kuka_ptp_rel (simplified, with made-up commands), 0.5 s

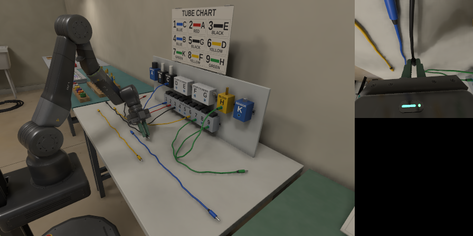R joints -18 36 109 -45 52 137, 481 -43 900, 5 -57 -82, 100 9 0, 11. Torso joints 428. Base. Camera 106 -821 1422, 53 72 -45, 81 -59 1

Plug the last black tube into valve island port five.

PTP_REL {A1 1.64, A2 -2.03, A3 -2.31, A4 -6.52, A5 -6.51, A6 -15.56}
GRIP(0.3)
